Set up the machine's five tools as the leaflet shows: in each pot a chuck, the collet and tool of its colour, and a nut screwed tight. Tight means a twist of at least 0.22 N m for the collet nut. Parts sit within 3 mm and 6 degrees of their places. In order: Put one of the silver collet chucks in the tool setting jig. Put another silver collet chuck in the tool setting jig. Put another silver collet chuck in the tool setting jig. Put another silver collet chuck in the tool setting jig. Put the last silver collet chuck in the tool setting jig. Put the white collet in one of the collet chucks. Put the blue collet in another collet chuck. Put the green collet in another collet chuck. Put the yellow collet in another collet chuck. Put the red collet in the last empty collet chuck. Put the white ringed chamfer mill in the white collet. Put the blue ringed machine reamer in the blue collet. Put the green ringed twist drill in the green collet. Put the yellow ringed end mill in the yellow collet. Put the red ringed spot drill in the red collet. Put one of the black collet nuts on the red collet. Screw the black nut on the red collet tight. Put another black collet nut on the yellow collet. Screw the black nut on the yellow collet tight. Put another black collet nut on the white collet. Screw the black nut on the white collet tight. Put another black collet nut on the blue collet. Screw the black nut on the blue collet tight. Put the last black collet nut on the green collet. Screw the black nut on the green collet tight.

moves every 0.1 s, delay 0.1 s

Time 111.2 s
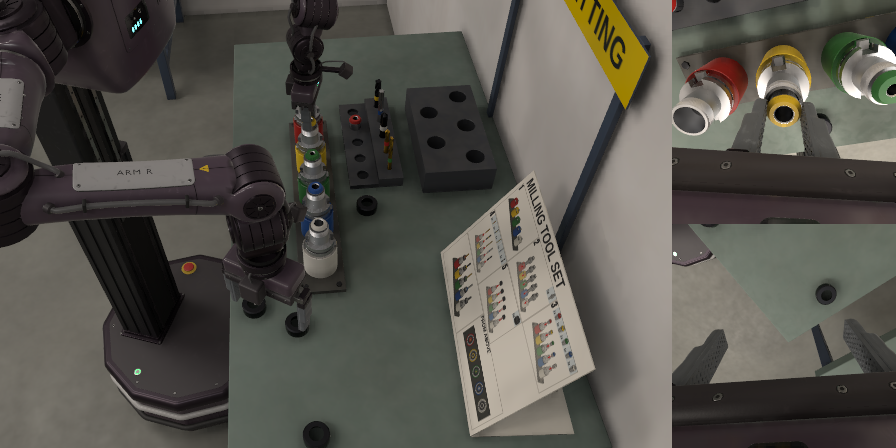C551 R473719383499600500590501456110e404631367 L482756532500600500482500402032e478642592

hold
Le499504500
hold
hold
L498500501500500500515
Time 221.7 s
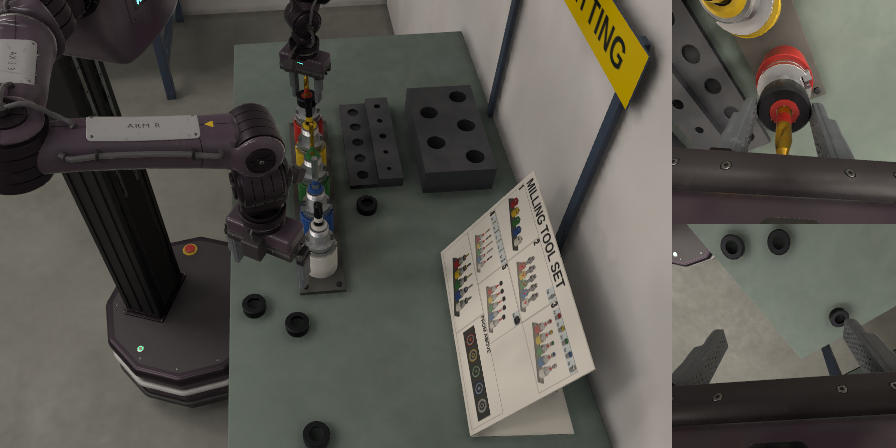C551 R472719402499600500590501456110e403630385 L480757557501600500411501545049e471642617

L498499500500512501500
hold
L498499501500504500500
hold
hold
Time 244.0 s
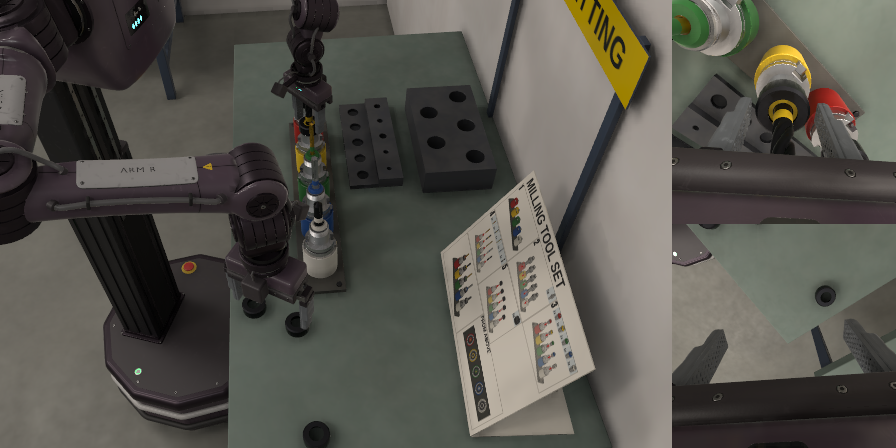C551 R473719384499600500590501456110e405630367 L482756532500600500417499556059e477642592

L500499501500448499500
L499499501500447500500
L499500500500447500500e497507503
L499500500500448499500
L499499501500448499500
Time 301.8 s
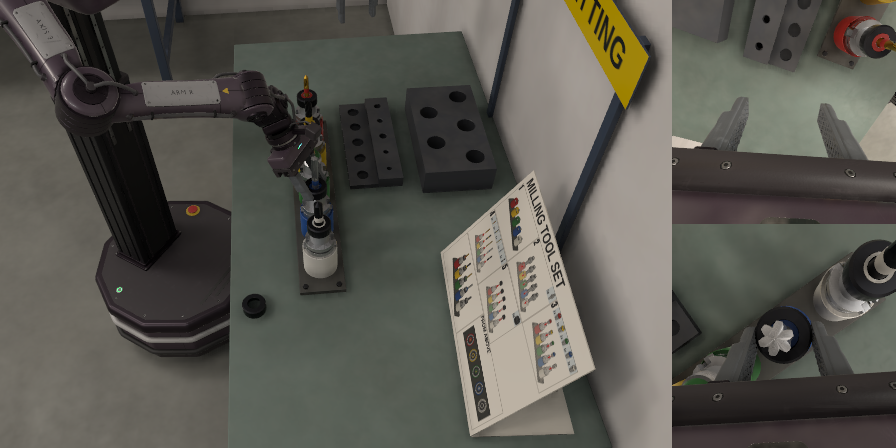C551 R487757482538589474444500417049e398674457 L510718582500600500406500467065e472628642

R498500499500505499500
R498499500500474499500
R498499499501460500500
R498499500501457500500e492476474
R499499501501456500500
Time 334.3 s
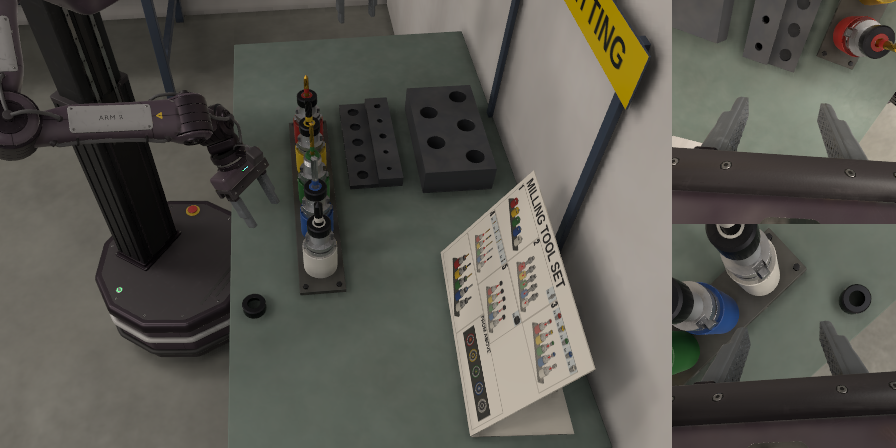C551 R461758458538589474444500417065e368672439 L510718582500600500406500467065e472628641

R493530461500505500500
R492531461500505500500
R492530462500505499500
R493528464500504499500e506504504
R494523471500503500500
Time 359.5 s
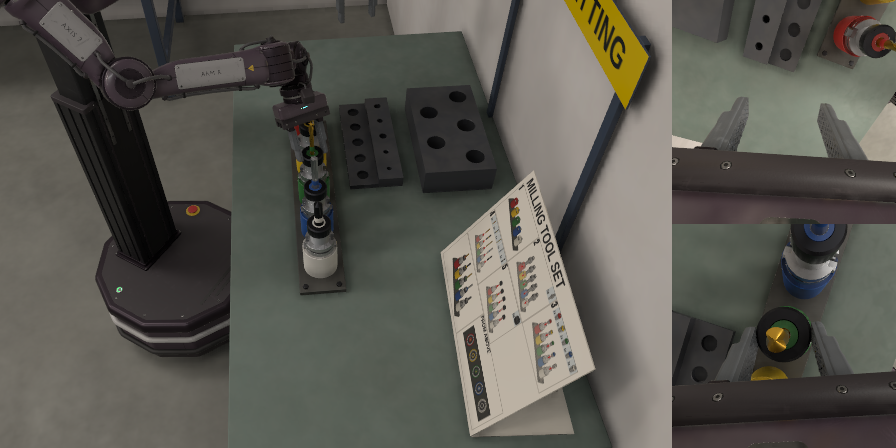C551 R485756507515589457406499465049e403688489 L510718582500600500406500467065e472628641

R500498499500474499500e498495474
R499498498501459499500
R497499499501457500500
R497500501500457500500
R498500502500457500500e500472459
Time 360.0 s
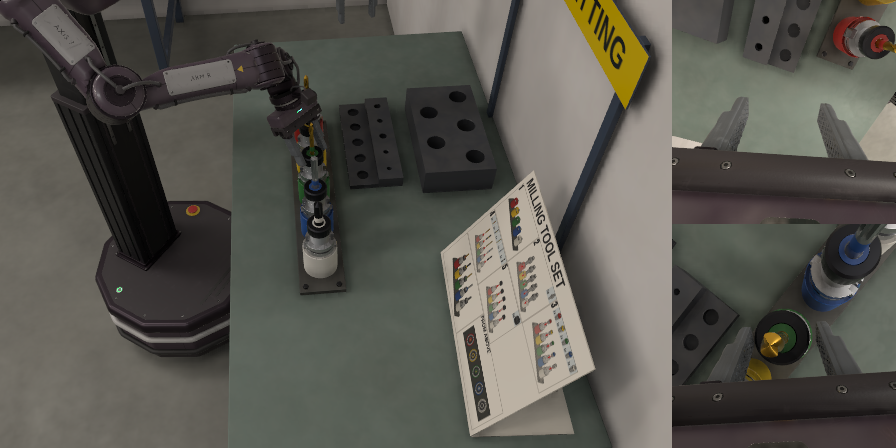C551 R485756506540588475447500415058e400682468 L510718581500600500406500467065e472628641

R499500502501457501500
R499500502501457501500
R498499501501457500500e498475476
R497499501500457500500
R498499501500457500500
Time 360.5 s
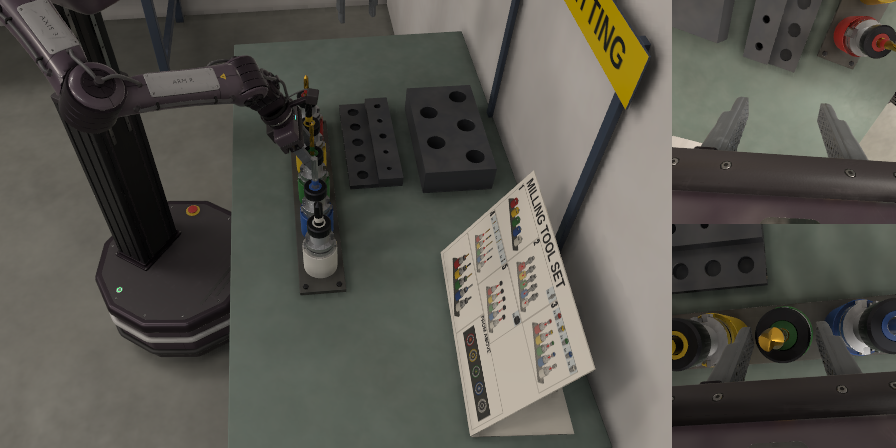C551 R485756507545589511525499403058e398668453 L510718582500600500406500467065e472628641

R498499501501457500480
R498499500501457500500e515481502
R499498500501464500500
R499498500500494500500
R498500500500526500500
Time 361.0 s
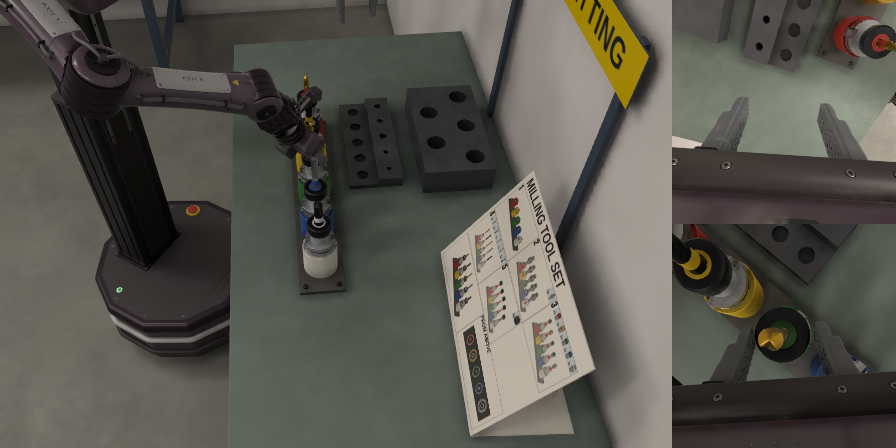C551 R485756507531589534574500433050e403661452 L510718582500600500406500467065e472628642

R499500499500540500500
R498500499500543500500e493517504
R498500499500543500500
R499500499500543500500
R499500499500542500500
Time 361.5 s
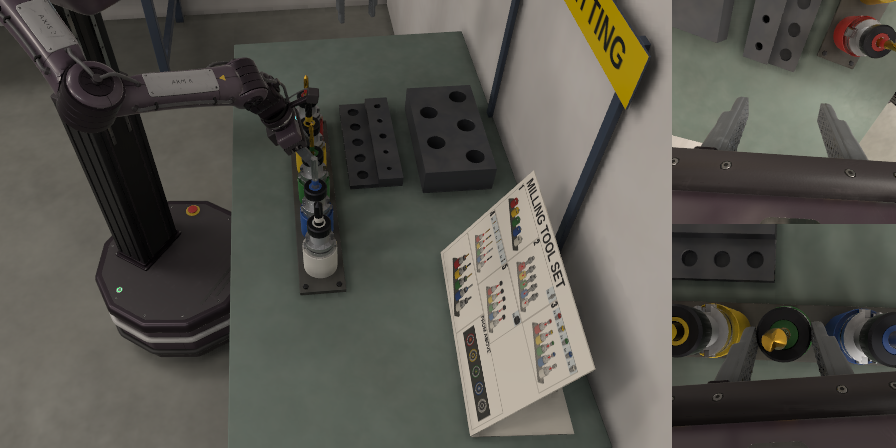C551 R485756507546589506513500401050e398669453 L510718582500600500406500467065e472628642

R499499499500542499500e506522529
R499499499500543499500
R499499499501543499500
R499499499501542499500
R499499498500542499510
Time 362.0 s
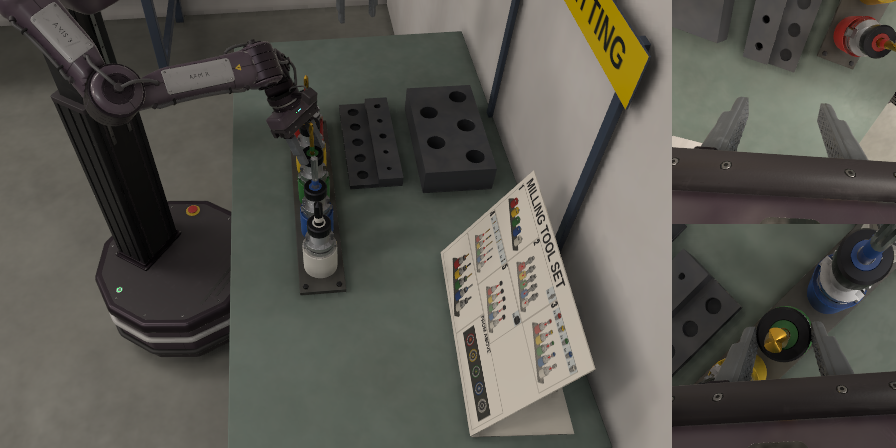C551 R485756507536589471437499422050e400682470 L510718582500600500406500467065e472628641

R499499498500542499509
R499499499500536499500e513500536
R499499499500507499500
R500499499501475499500
R498499498501460499500
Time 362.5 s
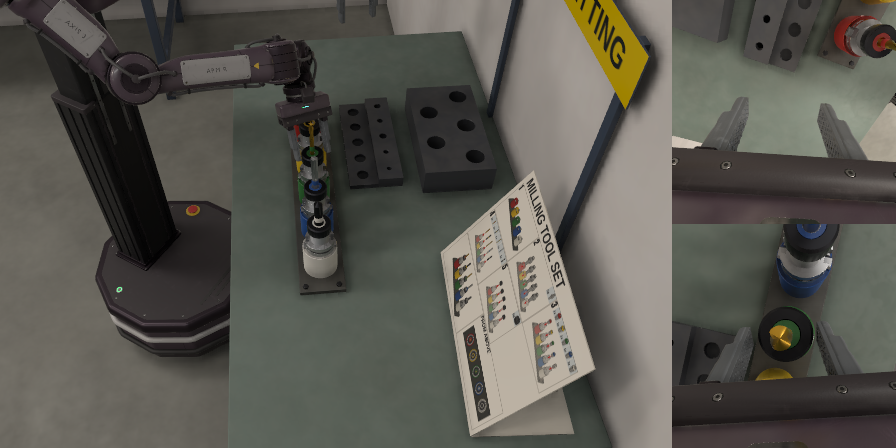C551 R485756507523589460414500449059e402687484 L511718582500600500406500467065e472628641

R497499499500457500500
R497499501500457500500e500474455
R499499502501458500500
R499500501500458501500
R499500501500457500500
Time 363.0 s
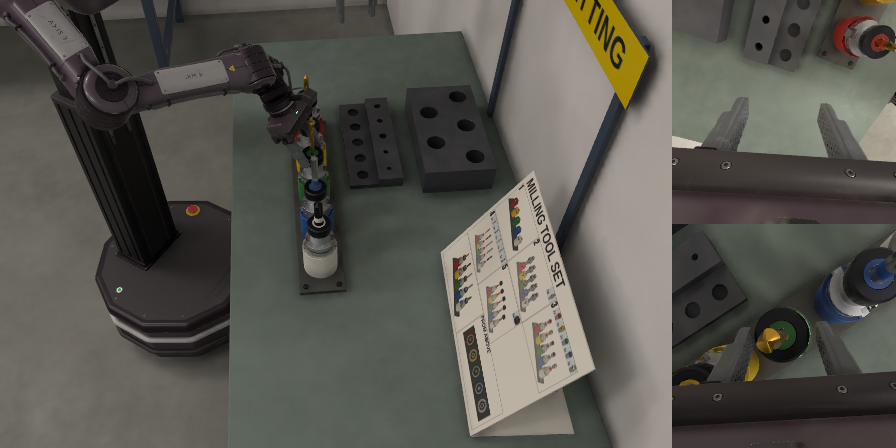C551 R485756506544589485469500405059e400678464 L510718582500600500406500467065e472628641

R499499501501457500500e498475476
R498498500501458500500
R499498500501458500500
R499499500501457500480e510481496
R499499501500458500500
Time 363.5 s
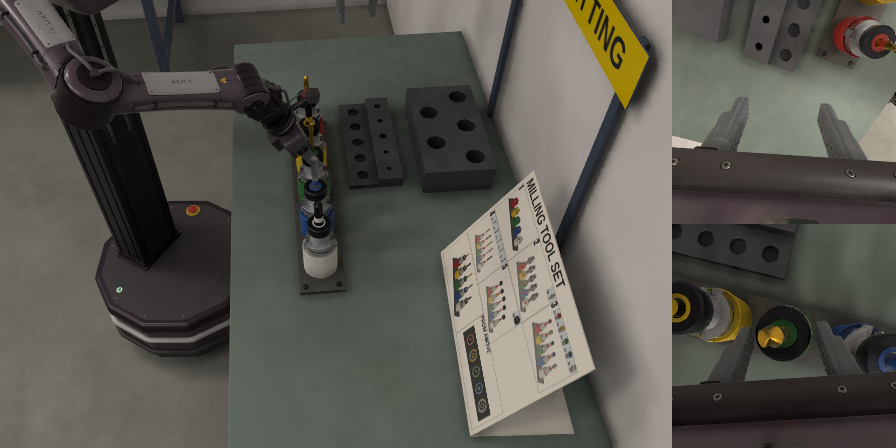C551 R485757507539589525555500416059e400663451 L510718582500600500406500467065e472628642

R499498501500464500500
R498499501500494500500
R498499499500526500500
R498499499500540500500e488515498
R498499499500543499500
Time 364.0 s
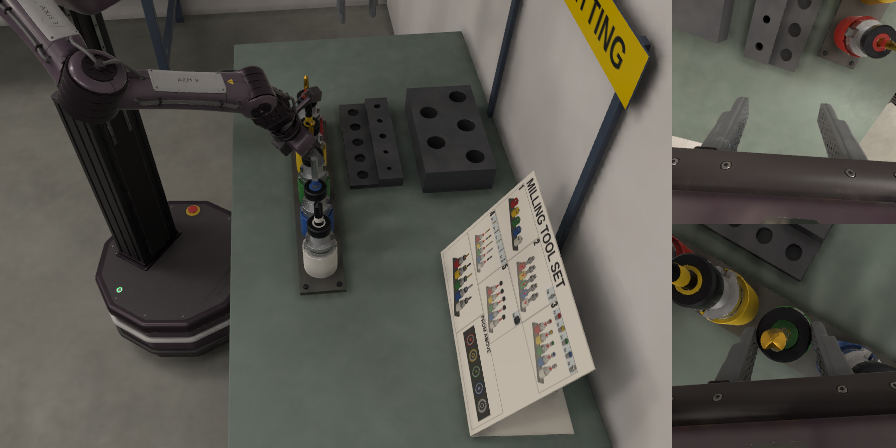C551 R485756507539589523551500414049e400664451 L510718582500600500406500467065e472628642

R498499499500543500500
R498499499501543500500e502519517
R499499499501543500500
R499499499501543500500
R499499499500543499500
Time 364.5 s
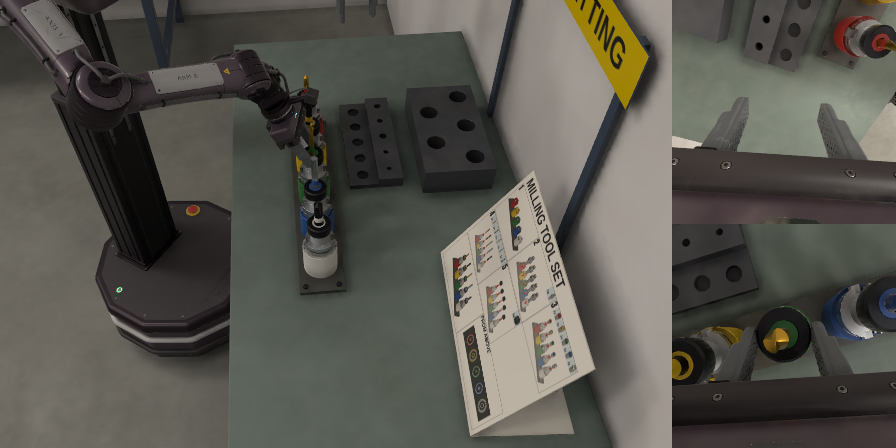C551 R485756507544589487473499404049e400675461 L510718582500600500406500467065e472628642

R499499499500543499500
R499498499501542499500e508521544
R499498499501542499510
R500498498500542499509
R499498499500540498500
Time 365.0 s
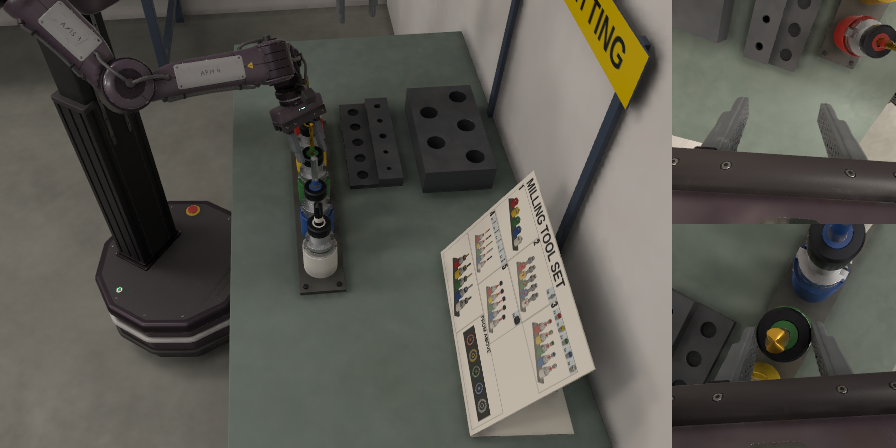C551 R485756507521589459412499452049e404687485 L510718582500600500406500467065e472628641

R498499499500525499500e504502522
hold
R498499499500501499500
hold
hold
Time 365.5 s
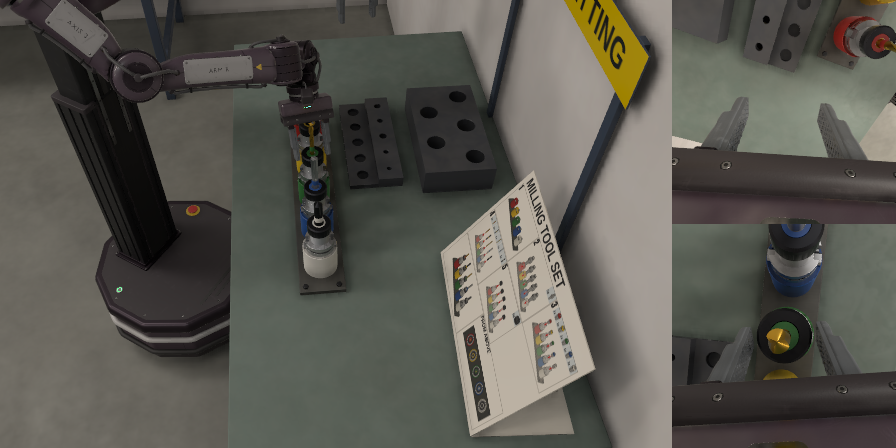C551 R485756506512589455404500473058e404687491 L510718581500600500406500467065e472628641

R498499500
hold
hold
hold
R499499499500482500500
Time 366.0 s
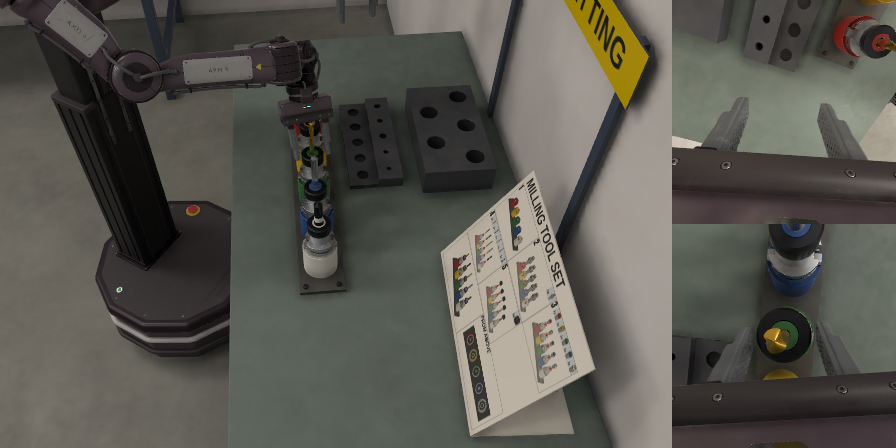C551 R485756506512589455404500473058e404688491 L510718582500600500406500467065e472628641

R499499499500465499500
R498499499500459499500
R498499499500458500500
R499499500500458501500e500475457
R499499501500458501500
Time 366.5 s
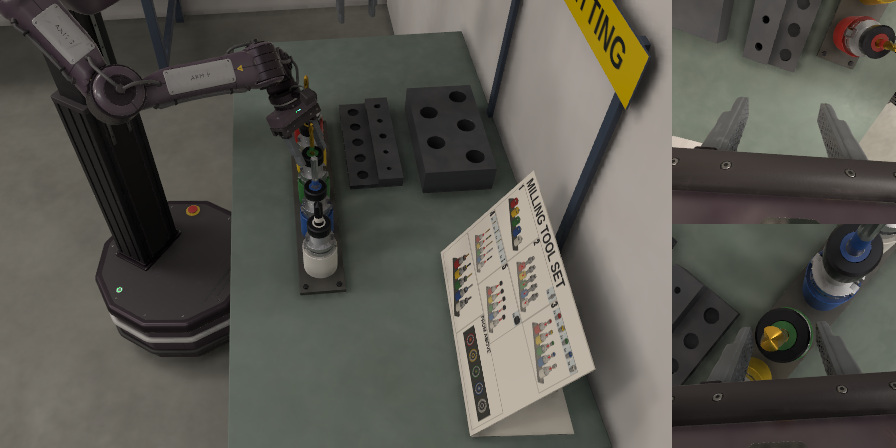C551 R485756506538588472441500419058e400684473 L510718582500600500406500467065e472628641

R500499501501458500500
R499499500501458500500
R499498500500458500500e500474476
R499498500501457500500
R500498500501458500500
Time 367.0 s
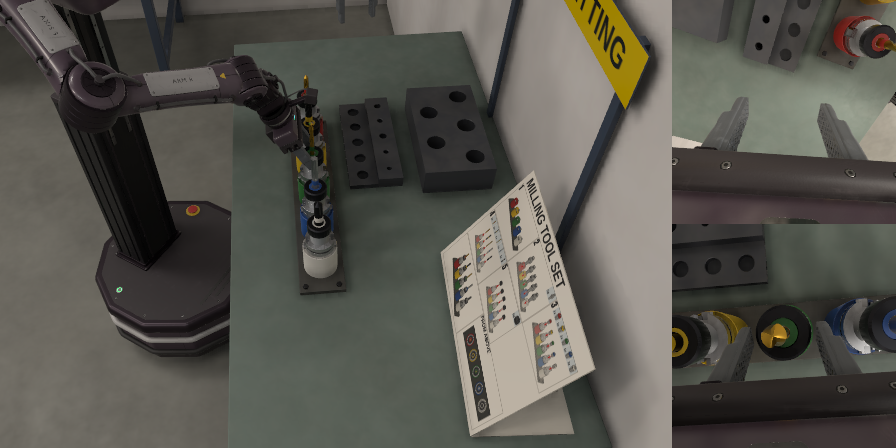C551 R485757507545589507517499402058e399670454 L510718582500600500406500467065e472628642

R500499500500458500480
R499499500500458500500e515481503
R499498500501464500500
R499498500501494500500
R499499500500526500500
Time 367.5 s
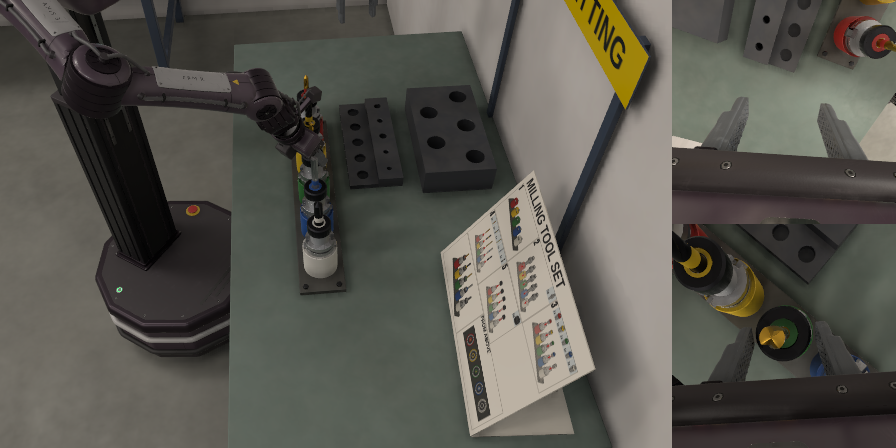C551 R485756507529589536577500436051e404660453 L510718582500600500406500467065e472628642

R499499499500540499500
R499499499500543499500e492517504
R499499499500543500500
R499499499500542500500
R499499499501542500500
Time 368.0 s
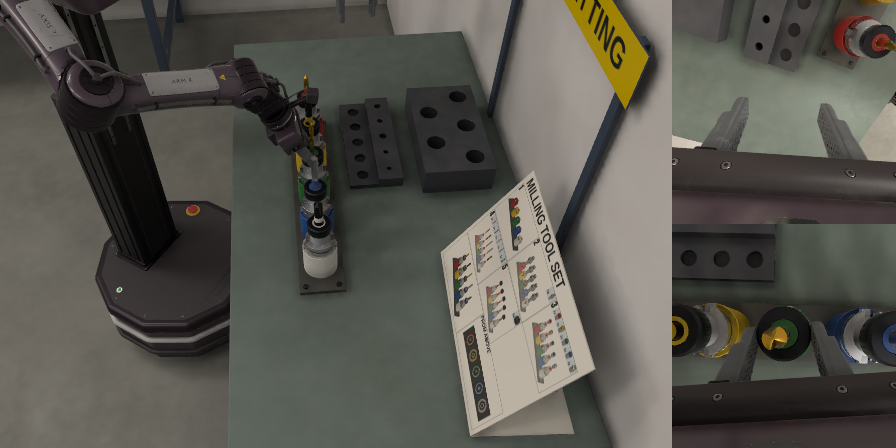C551 R485756507546589505513499401049e399669453 L510718582500600500406500467065e472628642

R499499499501542499500e507522529
R499499499501542499500
R500499498501542499500
R500499498501542499500
R500499498500542499510
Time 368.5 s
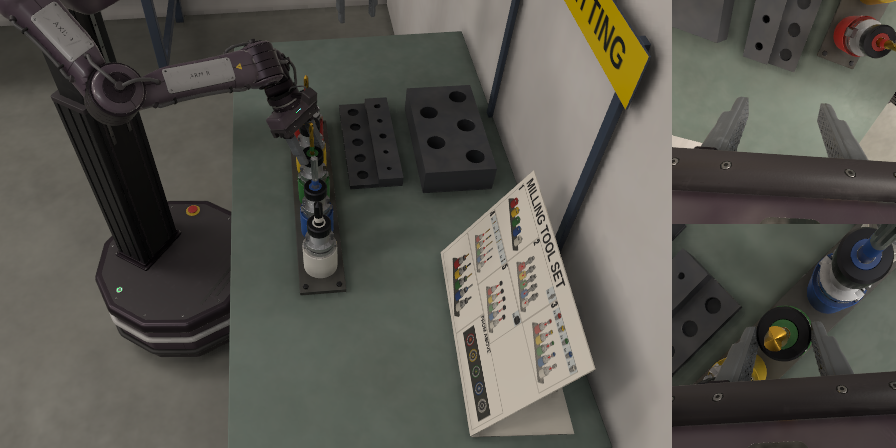C551 R485756507533589468431499428049e401685475 L510718582500600500406500467065e472628641

R500499498500542499500
R499499498500536499500
R499499498500506499500
R500499499501474499500
R499499499501460499500
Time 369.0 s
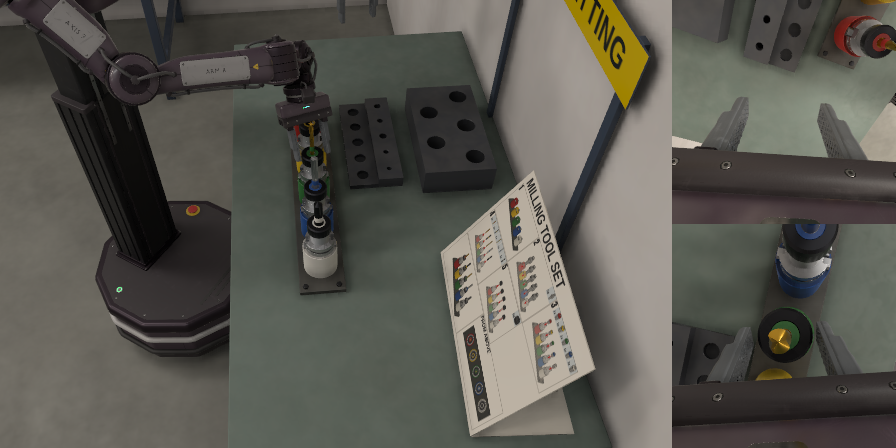C551 R485756506523589460414500450059e402687484 L510718582500600500406500467065e472628641

R497499500500457499500
R497499501500456500500
R498500502500457501500
R499500502501458501500e499472464
R499499501501457500500
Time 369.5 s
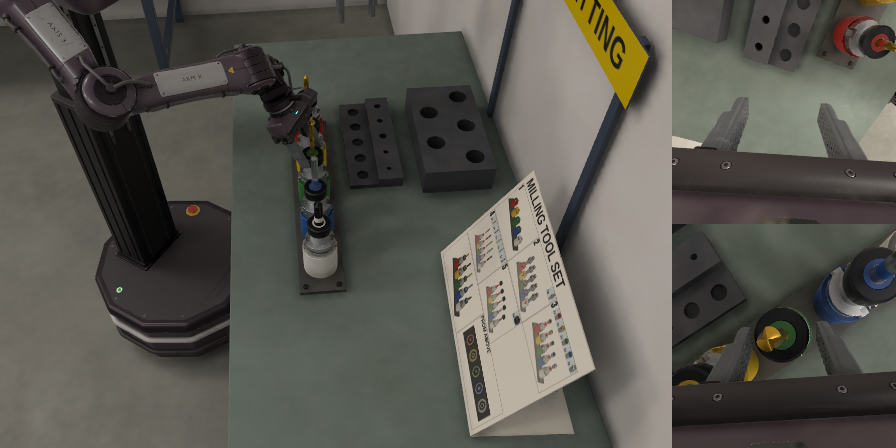C551 R485757507545589489476500403059e399676460 L510718582500600500406500467065e472628641

R499499500501457500500
R498499501501457500500
R498499501500457500500e505479489
R498499500500458500479
R499499500501458500500
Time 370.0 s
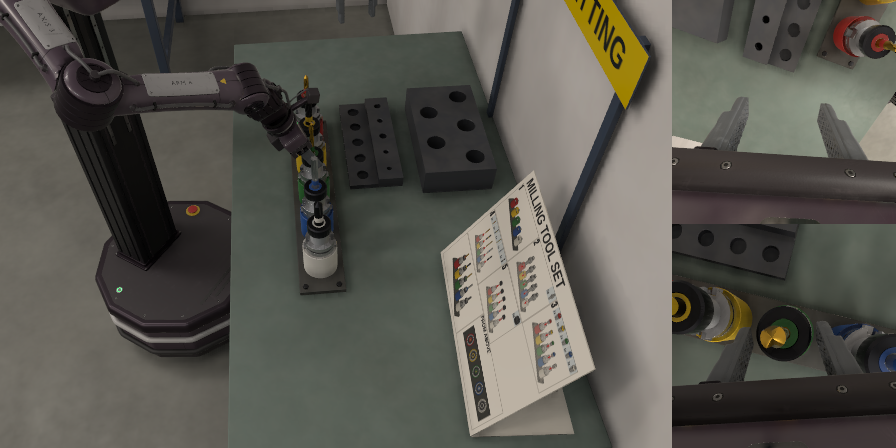C551 R485757507541589521548499412059e399667452 L510718582500600500406500467065e472628642

R499499501501464500500
R498498500500494500500e505496503
R498498500500525500500
R498499499500540499500
R498499499500543499500e492517504
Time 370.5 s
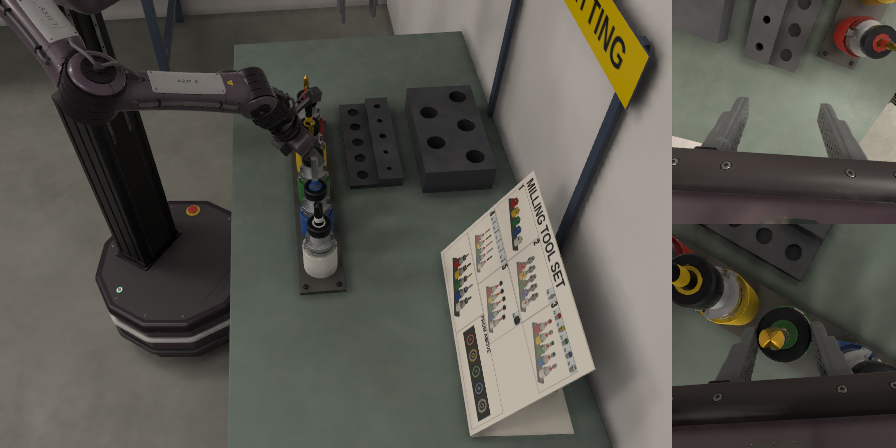C551 R485756507540589523551500414049e399665451 L510718582500600500406500467065e472628642

R499499499500543500500
R499499499500542500500
R499499499500542500500
R499499499501542500500e507523529
R499499499501542499500
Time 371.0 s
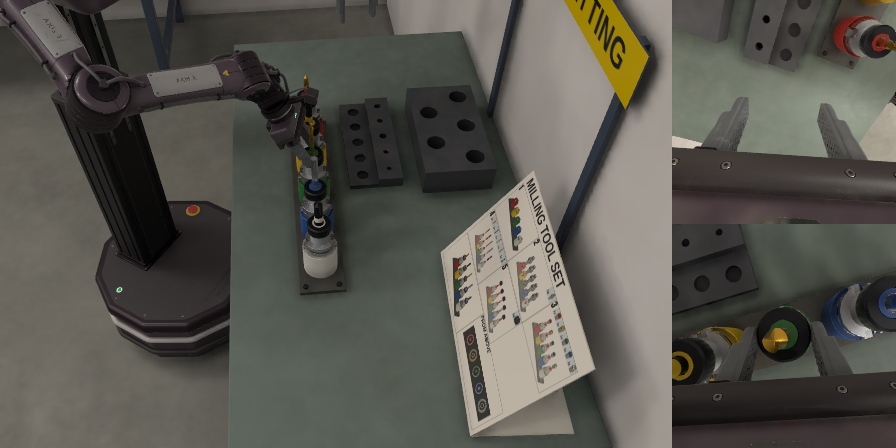C551 R485756507544589487473499404049e400677461 L510718582500600500406500467065e472628642

R499499499501542499500
R499499499501543499500
R500498499501542499510
R500498498500542499500
R499499499500536499500e512500535
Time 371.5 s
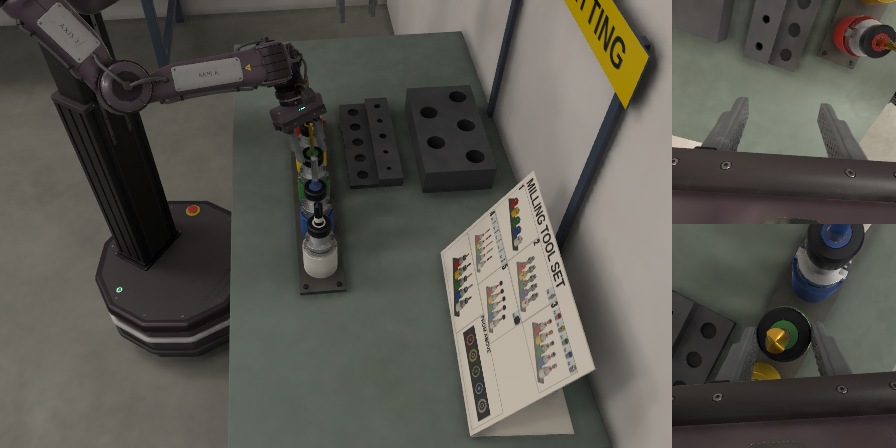C551 R485756506521589459411499454054e402688486 L510718582500600500406500467065e472628641

R498500500501507499500
R499499500500475499500
R498498498500462499500
R497499499500460500500e498482456
R498500500500460500500
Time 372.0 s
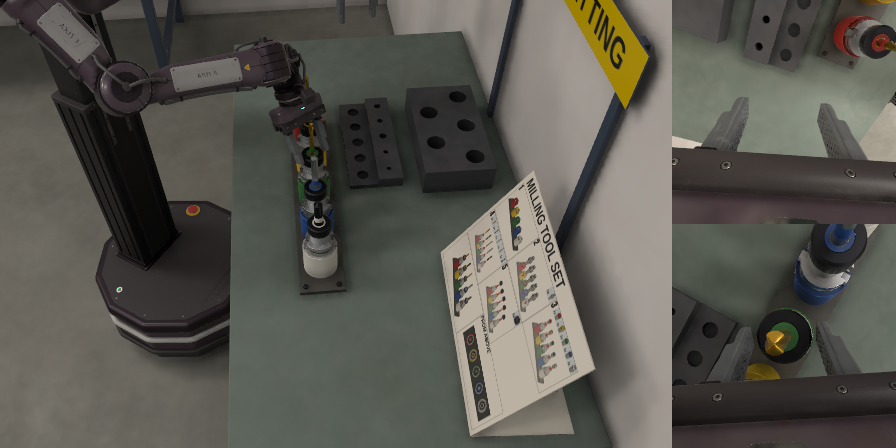C551 R485756506534588468432500426059e401684474 L510718581500600500406500467065e472628641

R500500501501460500480
R500499501501460501500
R499498501500464500500
R499499500500489500500e501491492
R499499500501516500500
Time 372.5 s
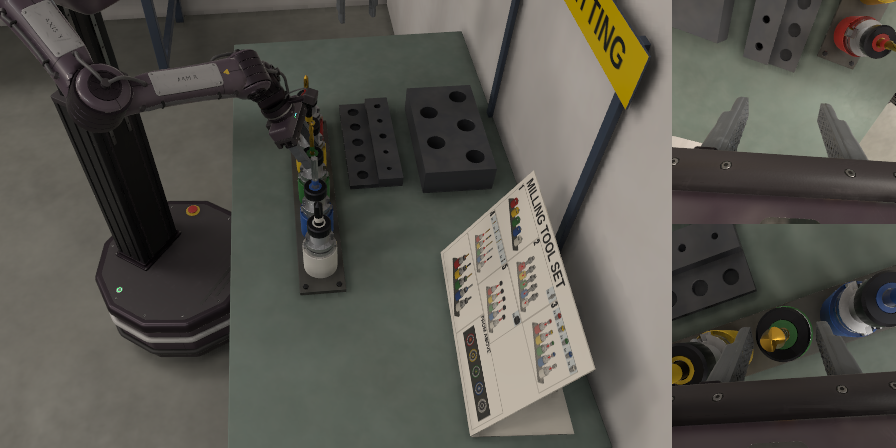C551 R485757507546589493484500401050e399674458 L510718582500600500406500467065e472628642

R499499499500528500500
R499499499500530500509
R499498499500530499500
R499499499500528499500
R499499499500518500500e507506521
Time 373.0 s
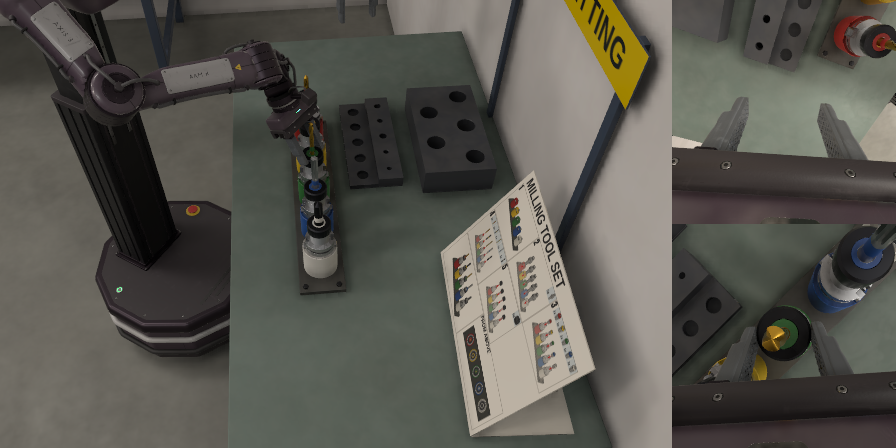C551 R485757507535589470436500423049e401684473 L510718582500600500406500467065e472628641

hold
hold
hold
hold
hold
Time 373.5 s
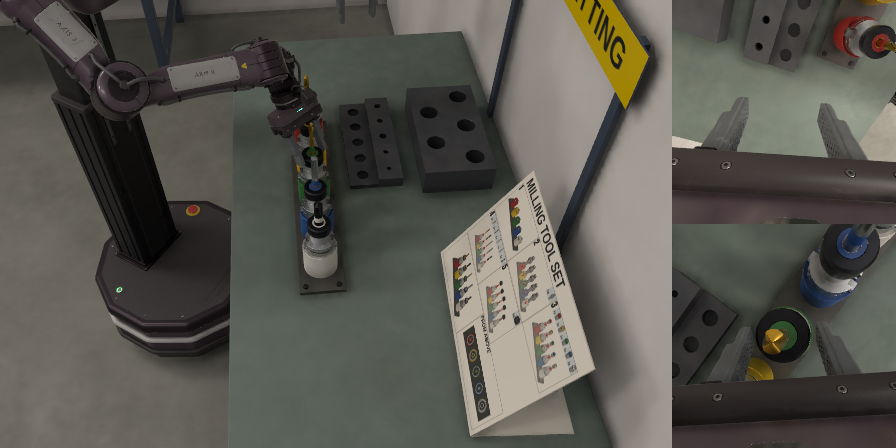C551 R485756506533589468431500427058e402684475 L510718582500600500406500467065e472628641

R499499500500483500500
R499499500500466500500
R499499498500461499500
R498499499500460500500
R498499500500459500500e499474472
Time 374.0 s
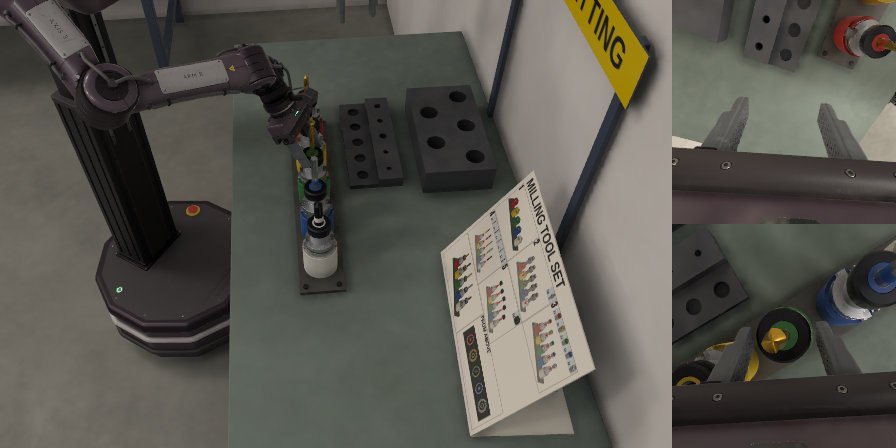C551 R485757507544589487472500404058e400677463 L510718582500600500406500467065e472628641

R499499501501459500480
R499499501501460500500
R499498500501466500500
R499499499500496500500e502496500
R498499499500528500500e502510509
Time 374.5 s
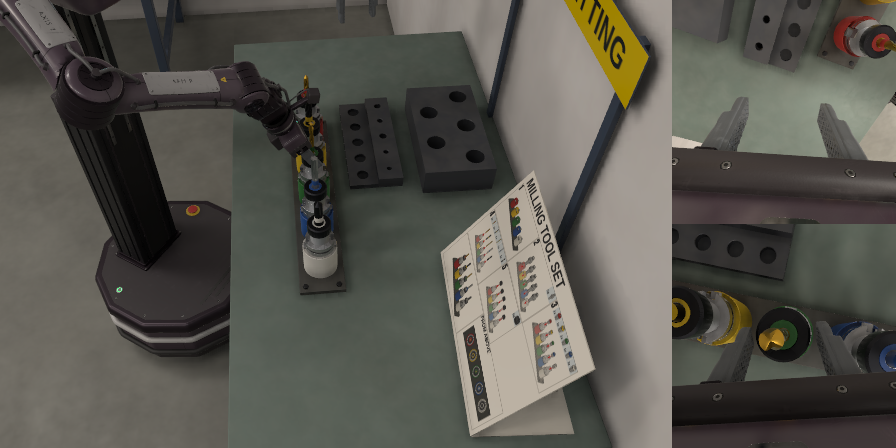C551 R485756507543589517537500407053e399666452 L510718582500600500406500467065e472628642

R499499498500542500500
R499499499500543500500
R499499499500536499500
R500500499500526499500
R501501498500518500500e506508516
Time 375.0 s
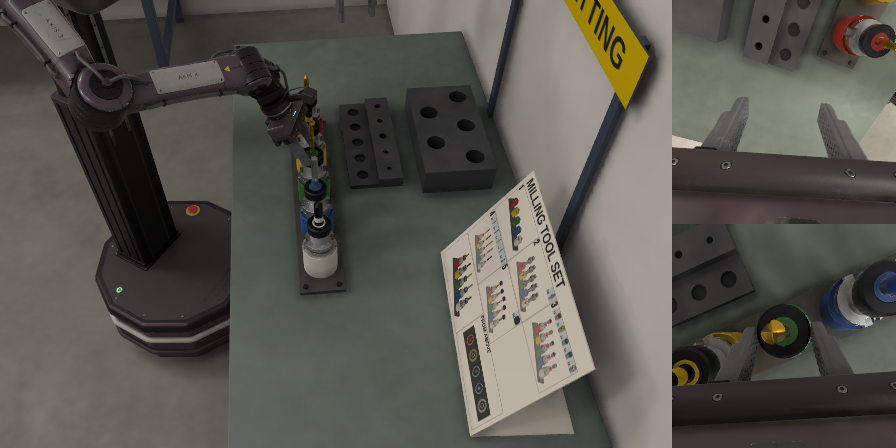C551 R484756507544589487470500405049e400676461 L510718582500600500406500467065e472628641

R502502497500512500500
R501502497500506499500
R501501497500504499500
hold
hold
R499499499500500500500
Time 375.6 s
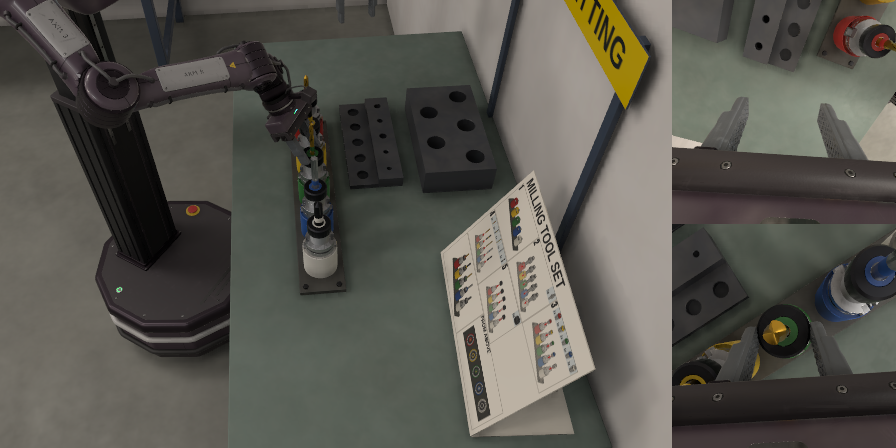C551 R484756507542589482462500408048e401677464 L510718582500600500406500467065e472628641

hold
hold
hold
R498499500500500500500
hold
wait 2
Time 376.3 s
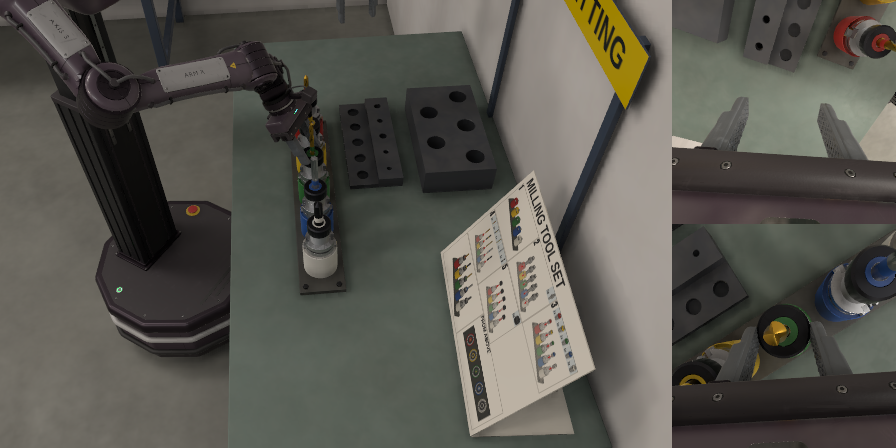C551 R484756507542589482462500407048e401677463 L510718582500600500406500467065e472628641

R498499499500500500517
R500500499500502499500
R501501498500503499500
hold
hold
hold
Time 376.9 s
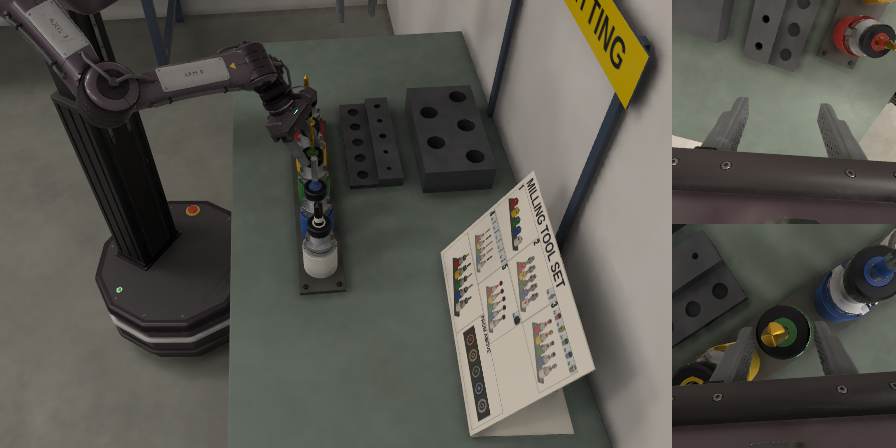C551 R485756507542589481461500408063e401677464 L510718582500600500406500467065e472628641

hold
hold
hold
hold
hold
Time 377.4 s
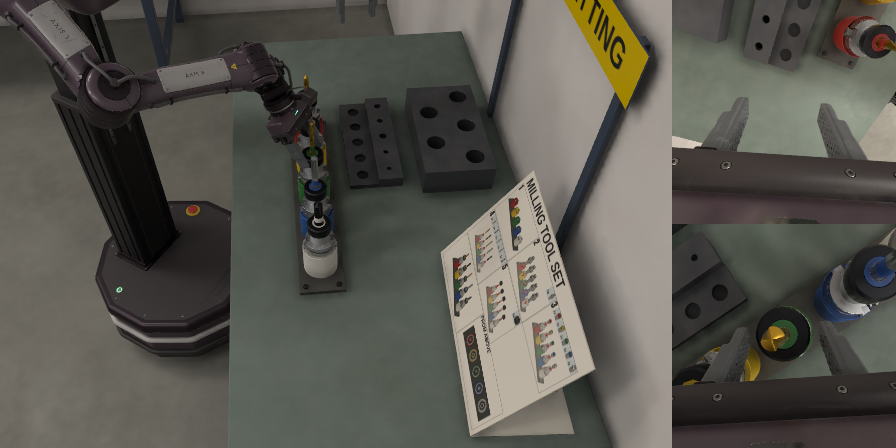C551 R485756507542589481460500408065e401677464 L510718582500600500406500467065e472628642

hold
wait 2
R499499500
hold
hold
R493488502
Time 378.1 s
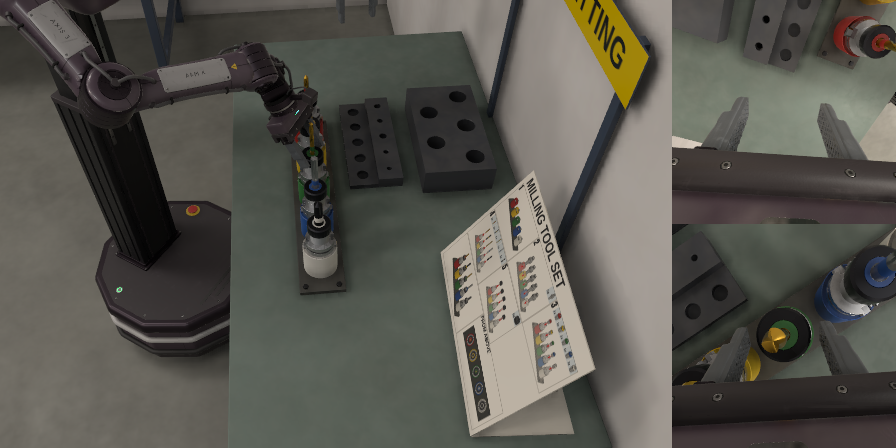C551 R485756507542589481460500408065e401677464 L510718582500600500406500467065e472628642

R486475503
R479469497500497501500
R474468487499492503500e488495482
R471475472498487506500e484488472
R470483461498483507500e478483466
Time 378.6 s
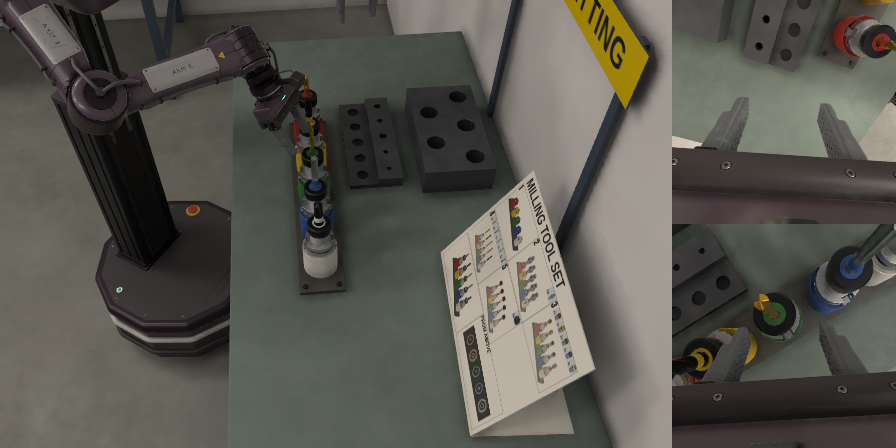C551 R477744505542589484466499406065e396677459 L510718582500600500406500467065e472628642

R470486456498482508500
R470486456498482508500
R470486457498481508500
R469487458499481508500e470476474
R469486458499481508500e472469475
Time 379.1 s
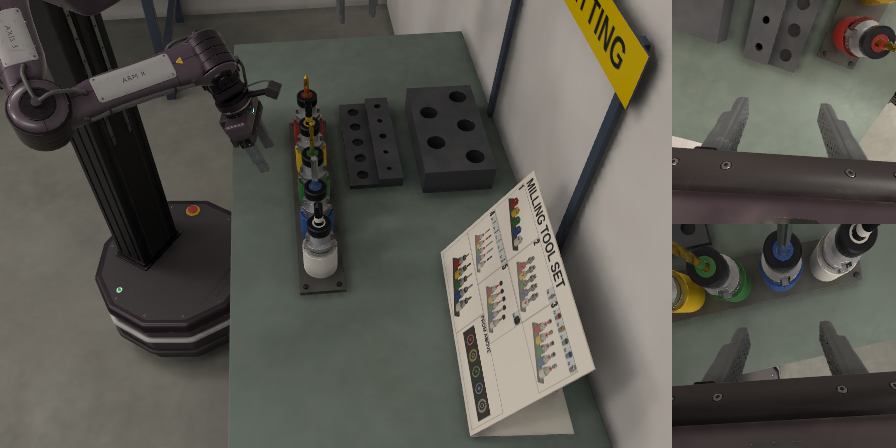C551 R460735481532595494503492400065e377665438 L510718582500600500406500467065e472628642

R470486457498482507500e473468479
R470487457498482507500e475468483
R469487457498481508500e475471486
R469486457498481508500e478472490
R470486457498482507500e479471492
